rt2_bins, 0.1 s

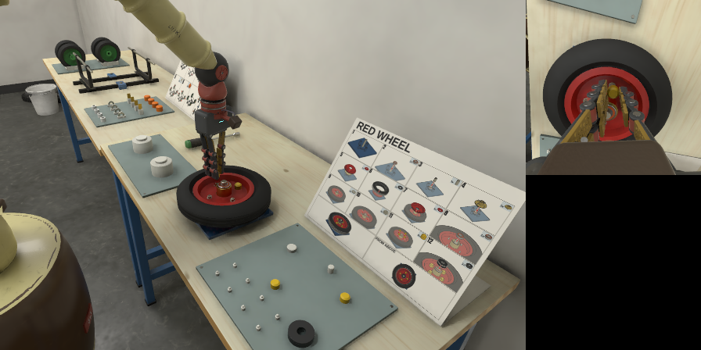R 513 308 98, 0 0 -100, 78 63 0, 18. Base. Camera 461 -579 612, 18 84 -52, 98 -19 3

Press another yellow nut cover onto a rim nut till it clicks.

0 128 128 127 128 128 128 234 128 128 128
